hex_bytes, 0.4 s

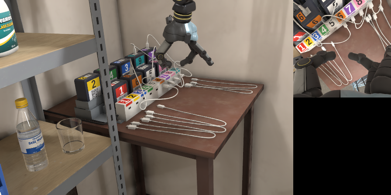R 77 324 1092, -15 96 25, 94 6 34, 34, tips 0 -30 158, 30 125 156, 0 27 161, -30 125 157. Base. Camera 484, -3 37 93, 100 9 0

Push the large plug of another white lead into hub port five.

82181B8BD6FC767B54C71800800800800800800800800800800800800800800800
